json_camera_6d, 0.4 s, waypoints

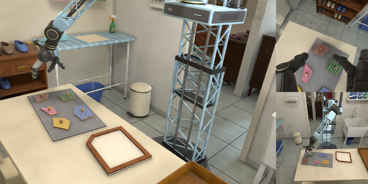R -524 -112 1356, -43 67 60, 49 -38 78, 78, tips 0 -56 176, 30 121 160, 0 45 178, -30 121 160. Camera 702, 7 -90 -43
{"arm": {"position": [-0.524, -0.112, 1.356], "rotation": [-0.757, -0.632, 0.165, 0.490, -0.383, 0.783], "gripper": 0.078, "thumb": [0.000, -0.056, 0.176], "index": [0.030, 0.121, 0.160], "middle": [0.000, 0.045, 0.178], "ring": [-0.030, 0.121, 0.160]}}

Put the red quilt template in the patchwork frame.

{"arm": {"position": [-0.556, -0.051, 1.406], "rotation": [-0.770, -0.620, 0.149, 0.471, -0.395, 0.789], "gripper": 0.058, "thumb": [0.000, -0.043, 0.176], "index": [0.030, 0.123, 0.158], "middle": [0.000, 0.030, 0.176], "ring": [-0.030, 0.123, 0.158]}}
